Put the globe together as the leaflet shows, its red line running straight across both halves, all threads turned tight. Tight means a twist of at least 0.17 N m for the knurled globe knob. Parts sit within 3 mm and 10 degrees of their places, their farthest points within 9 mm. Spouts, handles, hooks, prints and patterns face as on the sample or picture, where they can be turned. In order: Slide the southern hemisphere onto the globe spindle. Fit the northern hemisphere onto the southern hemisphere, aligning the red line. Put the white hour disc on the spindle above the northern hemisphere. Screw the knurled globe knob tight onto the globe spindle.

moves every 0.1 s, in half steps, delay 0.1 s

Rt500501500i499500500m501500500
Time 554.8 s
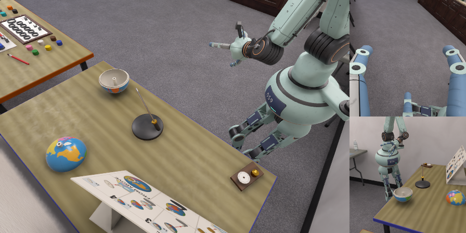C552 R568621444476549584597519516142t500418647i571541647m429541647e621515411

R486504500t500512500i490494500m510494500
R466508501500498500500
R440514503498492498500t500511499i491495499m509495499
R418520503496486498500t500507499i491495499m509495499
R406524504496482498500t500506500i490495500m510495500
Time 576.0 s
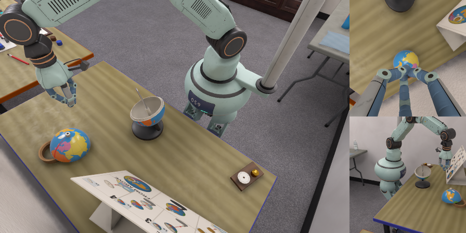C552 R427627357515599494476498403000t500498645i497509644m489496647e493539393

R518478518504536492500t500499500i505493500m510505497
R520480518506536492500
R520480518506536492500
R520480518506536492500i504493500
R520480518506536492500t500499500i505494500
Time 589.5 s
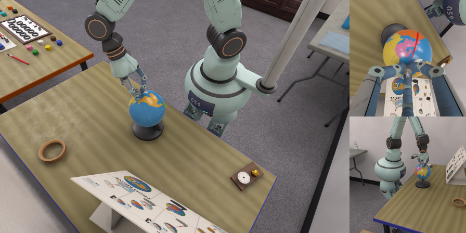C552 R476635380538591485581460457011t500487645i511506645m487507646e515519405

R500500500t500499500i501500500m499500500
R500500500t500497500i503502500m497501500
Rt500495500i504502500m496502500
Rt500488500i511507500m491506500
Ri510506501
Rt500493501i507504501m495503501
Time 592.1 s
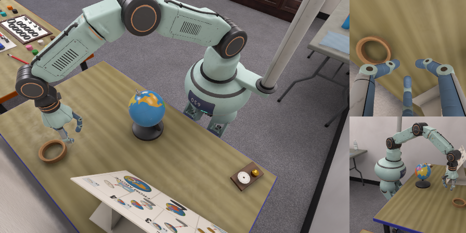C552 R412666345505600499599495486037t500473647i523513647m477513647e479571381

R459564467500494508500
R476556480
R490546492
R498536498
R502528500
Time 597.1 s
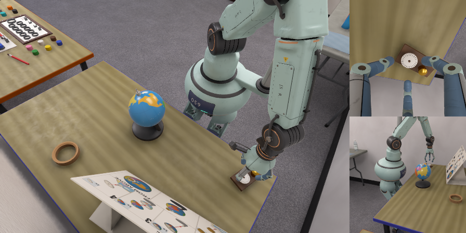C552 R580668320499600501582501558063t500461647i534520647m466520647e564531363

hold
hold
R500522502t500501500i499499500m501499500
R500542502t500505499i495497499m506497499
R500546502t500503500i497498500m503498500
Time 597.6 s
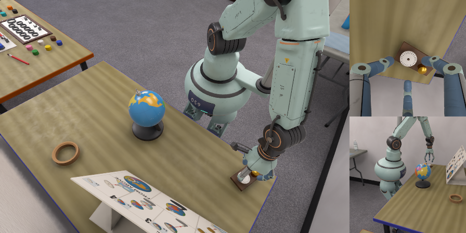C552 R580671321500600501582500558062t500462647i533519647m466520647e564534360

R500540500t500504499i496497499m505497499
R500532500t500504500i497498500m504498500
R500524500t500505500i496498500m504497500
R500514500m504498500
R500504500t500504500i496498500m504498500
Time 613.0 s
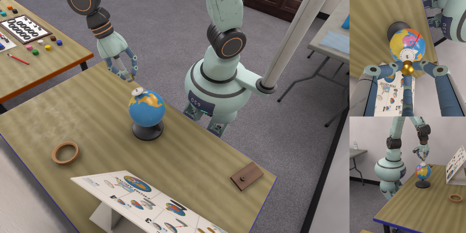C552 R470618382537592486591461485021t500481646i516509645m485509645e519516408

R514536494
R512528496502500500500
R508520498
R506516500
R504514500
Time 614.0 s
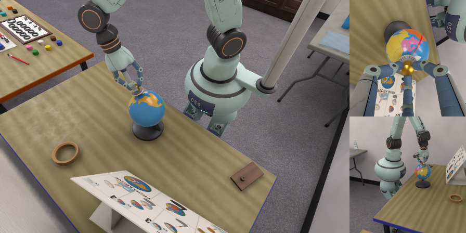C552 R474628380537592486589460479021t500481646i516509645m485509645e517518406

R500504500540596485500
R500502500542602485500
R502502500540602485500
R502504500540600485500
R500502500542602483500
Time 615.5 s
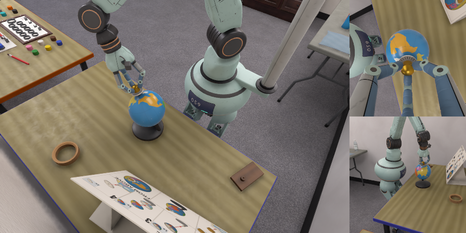C552 R474629381538592486408539510021t500481646i516509645m485509645e517518406

R500502498540600485500
R500502498540602485500
R500502498540602485500
R500502498542602483500
R500502498542602483500
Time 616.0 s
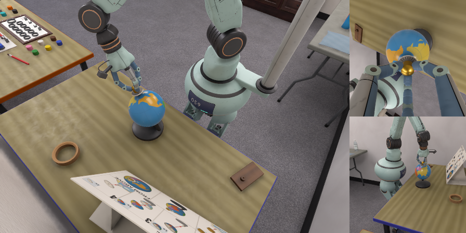C552 R474629381537592486464528589021t500481646i516509645m484509646e516518406

R500502498542602485500
R500502500542602485500
R500502498542602485500
R500502498542600485500
R500502500540600485500
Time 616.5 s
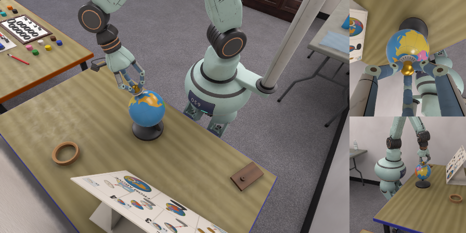C552 R474629380538592486554490583021t500481646i516510645m484510646e517518406

R500502500538594485500
R500502500524560492500
R500502500510522496500
hold
R500502500500502500500
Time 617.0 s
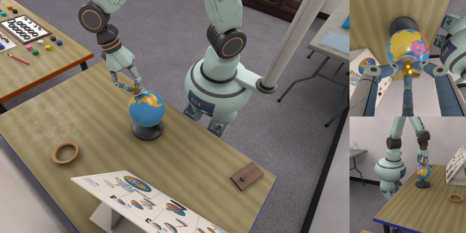C552 R474629380538592486587470540021t500481646i516510645m484509646e516518406

hold
hold
R498500500500498500500t500510495i485493493m514492493
R498496500498496500500t500504499i495497498m505497498
Rt500499500i501500500m499500500
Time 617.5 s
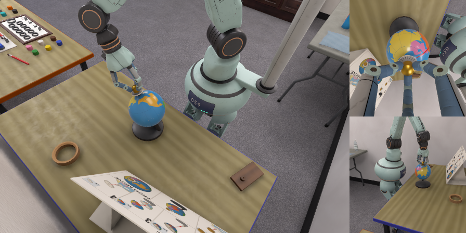C552 R474629380538592486587470540022t500481646i516510646m484510646e517518406

R498498500498492502500t500497500i502501500m498502500
R498498500484458506500t500495499i504502499m496502499
R498498500468422511500
R500500500460406515500t500498500m498501500
R500502500458402515500t500499501i502501501m498501501
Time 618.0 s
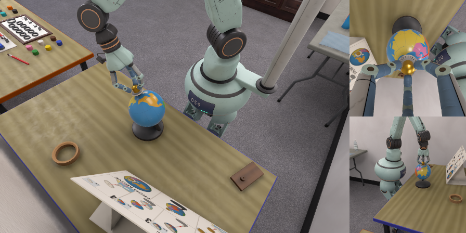C552 R473628380538591486564485575031t500476645i520512645m480512645e517518406

R500500500460402515500t500499501i502501501m498501501
R500500500460400515500t500498501
R500500500458400517500m498501500
R500500500458400515500
R500500500460400515500
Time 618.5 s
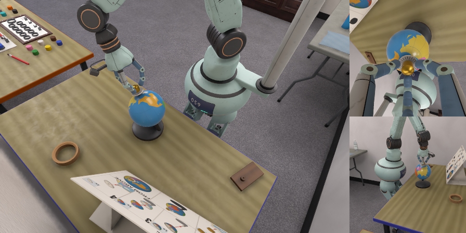C552 R473628380537592486478524595035t500474647i522513646m478513646e517518406

R500500500460400515500
R500500500458400515500
R500500500460402515500
R500500500460402515500
R500500500458400515500
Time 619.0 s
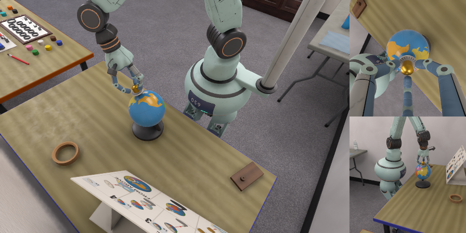C552 R473628380538592486412540525036t500474647i522513646m477513646e517518406

R500500500458400515500
R500500500460402515500
R500500500460402515500
R500500500460400515500
R500500500460400515500
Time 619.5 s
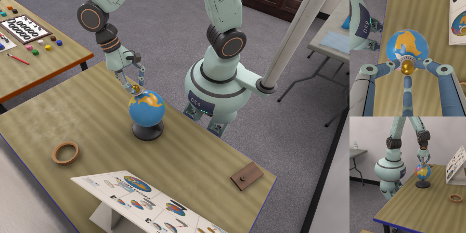C552 R473628380538591486430519431036t500474647i522513646m477513646e517518406

R500500500460400515500
R500500500458400515500
R500500500458402515500
R500500500460402515500
R500500500460402517500
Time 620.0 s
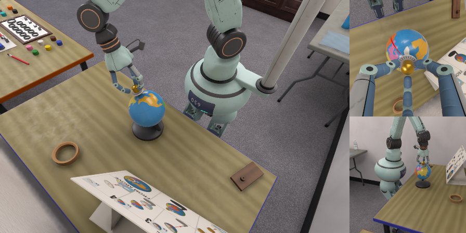C552 R473628380538591486515479403036t500474647i522513646m477513646e516518406

R500500500460402517500t500504499i496498499m504498499
R500500500460400515500t500505500i497498500m503498500
R500500500460400515500m503498500
R500500500462408513500t500504501i498498501m503498501
R500500500476442508500t500505500i497498500m503498500
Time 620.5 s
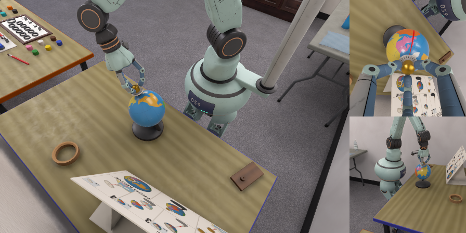C552 R473628380538592486582460458029t500478646i519511646m480512646e517518406

R500500500494488502500t500505500i497498500m504498500
R500500500516538496500t500500499i500499500m504498500
R500500500532580489500t500502499m501500500
R502500500538596485500t500506498i494497498m504497498
R502502500540600483500t500510496i489495495m508494495
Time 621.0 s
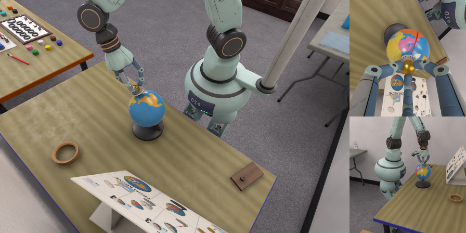C552 R473628380537592486574462445025t500480647i519510647m483511647e517517406

R500502500542600483500t500512495i486494494m511492494
R500500500542600485500i487494494
R500500498540600485500
R500500498540600485500
R500500498540600483500
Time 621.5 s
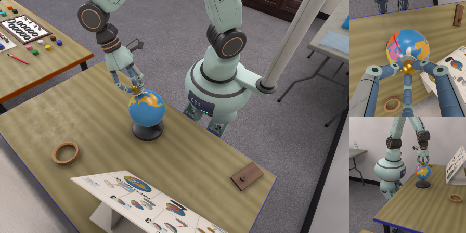C552 R474628381537592486491489401022t500482647i517510646m484509646e517518406

R500500498540600485500
R500500498542600485500
R500500498540600485500
R498500498540600485500
R498500498540600485500
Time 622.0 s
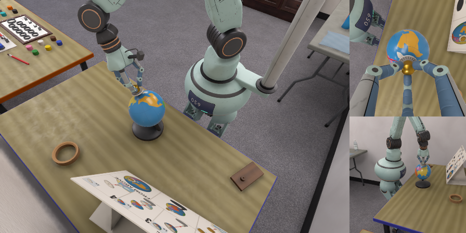C552 R474628381537592486417527452022t500482647i517510646m484509646e517518406

R498502498540600485500
R498502500540600485500
R498500500540600485500
R498500500540600485500
R498502500540600485500
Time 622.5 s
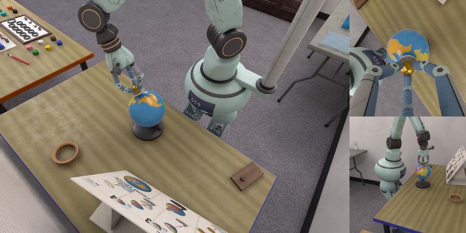C552 R474628380538592486422539548022t500482647i516510646m483509646e517518406

R498502500542600485500
R498500500542600485500
R498500500540600485500
R498502500540600485500
R500502500540598485500
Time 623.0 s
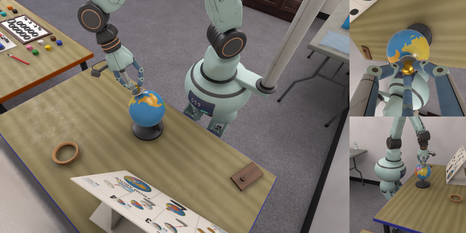C552 R474628380538592486493518598022t500482647i516510646m483509646e517518406

R500500500542600485500
R500500500542600485500t500508497i492495496m509495496
R500500500540600485500t500503499i497498499m503498499
R500500502538592485500t500499500i501500500m499500500
R500502502524558492500t500497500i502502500m497501500
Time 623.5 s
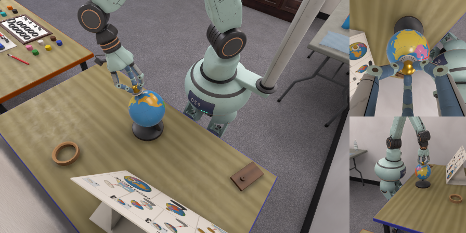C552 R474628380538592486580476555023t500481647i517510647m483510646e517518406

R500502500t500495500i504503500m495502500
Rt500492500i506504500m494503500
R500500500500500500500t500495500i504502500
Rm498502500
hold
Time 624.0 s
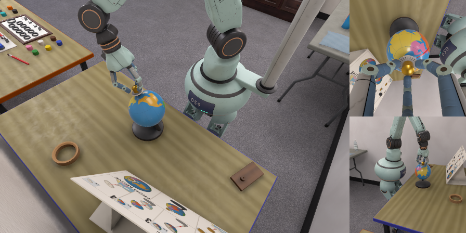C552 R473629381537592486587470539037t500474647i523513646m476513647e517518406

R500500500498498500500m501500500
R500500500496488500500
R500500500482456506500
R500500500468420513500
R502500500460404515500
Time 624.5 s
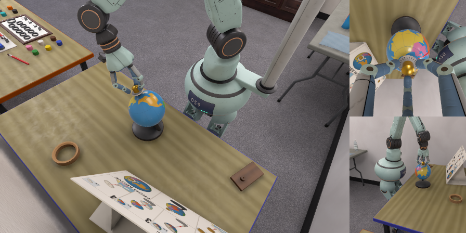C552 R473629381538592486571481568037t500474647i523513646m477513647e517518406

R500500500460400515500
R500500500458400515500
R500500500460402515500
R500500500460400515500
R500500500460402515500
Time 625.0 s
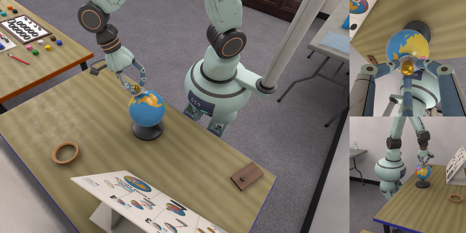C552 R474628381538592487486520597037t500474647i523513646m477513647e517518406

R500500500458402515500
R500500500458402515500
R500500500460400515500
R500500500460400515500
R500500500460400515500
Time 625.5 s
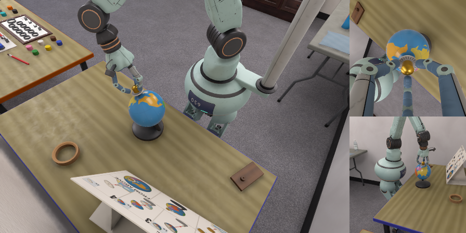C552 R474628381538592486415540534037t500474647i523513646m477513647e517518406

R500500500458400515500
R500500500458400515500
R500500500460402515500
R500500500460400515500
R500500500460402515500
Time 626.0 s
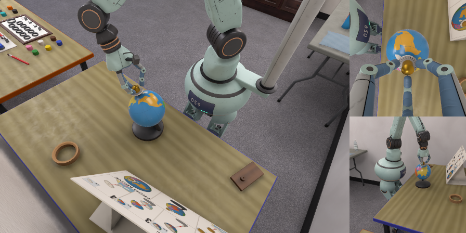C552 R474628381538592486424522438037t500474647i523513646m477513647e517518406

R500500500460402515500
R500500500460400515500
R500500500460400515500
R500500500458400515500
R500500500458402515500
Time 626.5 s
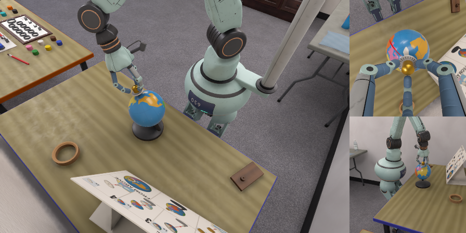C552 R474628381538591486506483402037t500474647i523513646m477513647e516518406

R500500500460402515500t500501500
R500500500460400517500t500505498i496497498m505497498
R500500500460400515500t500506500i496498500m504498500
R500500500460402515500t500505500
R500500500462408515500t500503501i498499501m502499501
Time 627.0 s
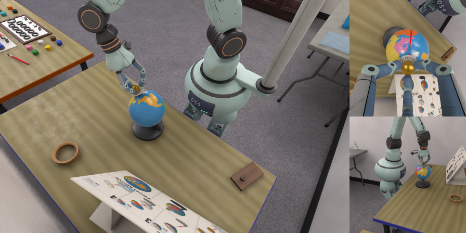C552 R474629381538592486581460458028t500479647i520511646m481511646e516518406

R500500500476442508500t500505500i497498500m504498500
R500500500494486502500t500505500i496498500m504498500
R500500500516538494500t500500499i496498500m502499500
R502500500532580487500t500503499i498499499m503498499
R502500498540596485500t500507497i493496497m507495496
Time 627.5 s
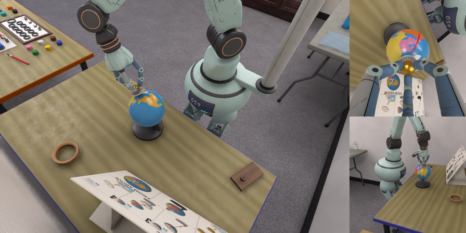C552 R474628381538591486579460453024t500480647i518510647m482511647e516518406

R500500500540598485500t500511496i489495495m511492494
R500500500540600485500t500512495i488494494m512492494
R500500498540600485500
R500500498542600485500
R500500498542600485500
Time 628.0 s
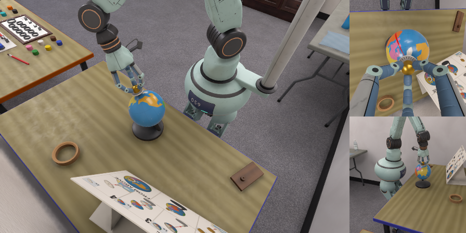C552 R474628381538592486501485401022t500482647i517509646m484510646e517518406

R500500498540600485500
R500500500540598485500
R500500498540600483500
R500502498540600483500
R498502500540600485500
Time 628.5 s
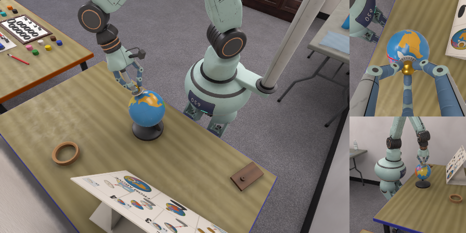C552 R474628381538591486422524443022t500482647i517509646m483509646e516518406

R498500500540600485500
R500500500540600485500
R498502500542600485500
R498502500542598485500
R500502500540600485500
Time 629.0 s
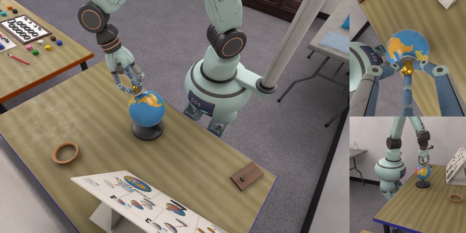C552 R474629380538592487417540539022t500482647i517509646m484509646e516518406

R500502500540600485500
R498502500540600485500
R500502500542600485500
R500502500542598485500
R500502500540598485500
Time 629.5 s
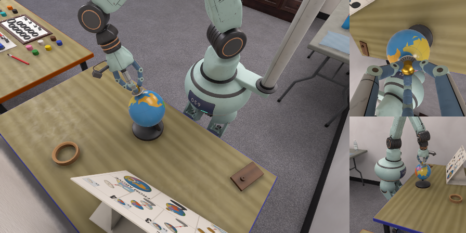C552 R474629380538591486492518598022t500482647i516509646m483509646e516518406

R500500500540600485500
R500500500542600485500
R500502500542600485500t500508497i491496496m508494496
R500502500542600485500t500503499i497499499m503498499
R500500500538592487500t500499500i501500500m499500500
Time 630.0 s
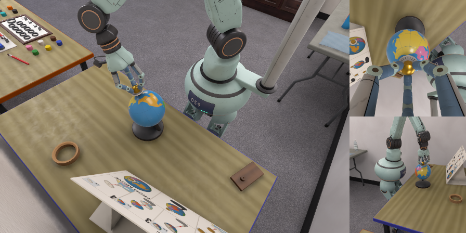C552 R474629380538592486574479563022t500482647i517510646m483510647e516518406

R502500500524558492500t500497500i503501500m497501500
Rt500495500i504502500m496502500
Rt500492500i506504500m494503500
R500500500500500500500t500494499i504503500m496502500
hold
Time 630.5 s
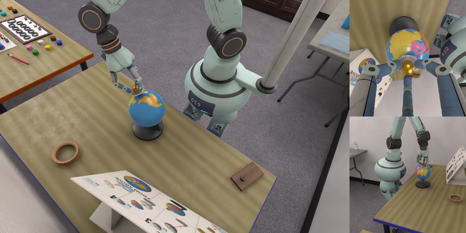C552 R474629380538592486587470540036t500474647i523513646m478513647e517518406

Rt500500499
R500500500500498500500t500501500
R500500500496490502500
R500502500482456506500
R500500500466420513500
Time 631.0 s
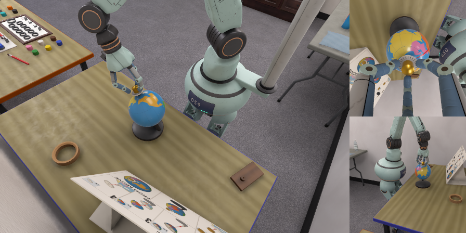C552 R474629380538592486581475554037t500474646i523513646m477513647e517518406

R500500500460404515500
R500500500460402515500
R500500500460402515500
R500500500460400515500
R500500500460400515500
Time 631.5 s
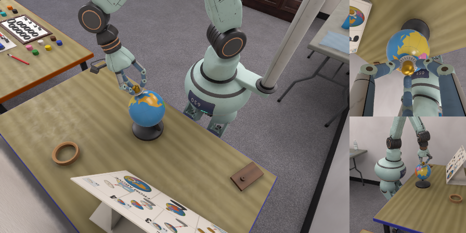C552 R474629380538592486515509598037t500474646i523513646m477513647e517518406

R500500500458400515500
R500500500458402515500
R500500500460402515500
R500500500460402515500
R500500500460400515500
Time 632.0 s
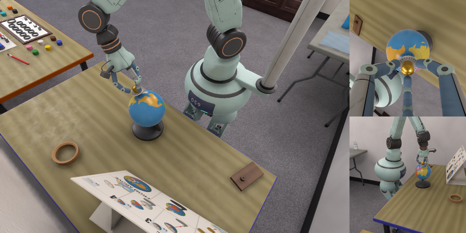C552 R474629380538592486424539552037t500474646i523513646m477513647e517518406

R500500500460402515500
R500500500458400515500
R500500500458400515500
R500500500460400515500
R500500500460400515500
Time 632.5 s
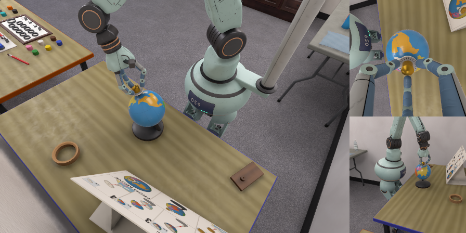C552 R474629380538592486412531465037t500474646i523513646m477513647e517518406

R500500500460402515500
R500500500460402515500
R500500500460402515500
R500500500460400515500
R500500500460400515500
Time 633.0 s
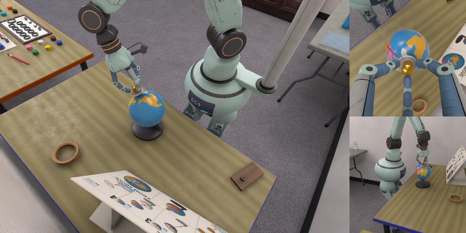C552 R474629380538592486486491401037t500474646i523513646m477513647e516518406

R500500500458400515500
R500500500458402515500t500503500i497498500m503499500
R500500500458400515500t500505499i493496498m507496498
R500500500460400517500t500504500i497498500m504498500
R500500500460402517500t500504500i497498500m504498500
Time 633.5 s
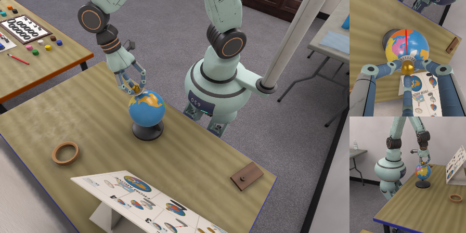C552 R474629380538592486571462441028t500478646i519511646m482510646e517518406

R500500500462408515500t500503501i498499501m503499501
R500500500476442508500t500504500i497498500m504498500
Rt500499500i496498500m501500500
Rt500505498i494496497m507496497
Rt500513493i484491491m517491490
